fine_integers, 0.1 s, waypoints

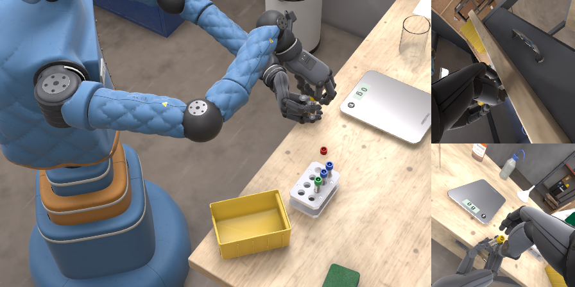R 657 -228 92, 0 -1 -100, 77 -64 1, 36, tips 17 20 123, 26 73 124, 6 73 124, -13 40 66. L 670 -223 19, 85 -53 -1, 53 85 -1, 0, tips 25 -48 120, 25 -61 123, 6 -31 88, -14 -62 122. Camera 314 -1375 1409, 5 62 -78, 98 -17 -7
65670,-22816,9173,28385,13273,27,3629,1682,2028,12341,2591,7297,12427,560,7317,12401,-1313,4048,6640,66957,-22340,1861,4343,15357,-4411,0,2473,-4819,12020,2482,-6107,12311,560,-3112,8784,-1389,-6197,12199

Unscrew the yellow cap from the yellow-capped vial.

65681,-22825,9168,28296,13460,-30,2620,1682,2583,12343,2575,6724,12427,560,6742,12400,-1336,4060,6565,67007,-22341,1803,4310,15313,-4352,19,2523,-5618,11678,2386,-4856,11836,560,-3814,9544,-1326,-5370,11872
